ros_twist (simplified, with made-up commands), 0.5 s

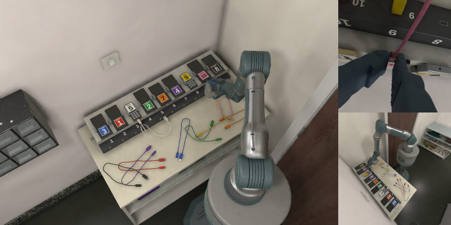R 620 -275 912, 82 6 -57, 0 99 11, 10. Base. Camera -120 429 2403, 42 -24 -88, -55 -84 -3

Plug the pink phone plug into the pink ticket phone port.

twist: {linear: {x: 0.023, y: 0.000, z: 0.002}, angular: {x: -0.02, y: 0.00, z: 0.00}}
gripper: {position: 0.000}
cmd_vel: {linear: {x: 0.000, y: 0.000}, angular: {z: 0.000}}
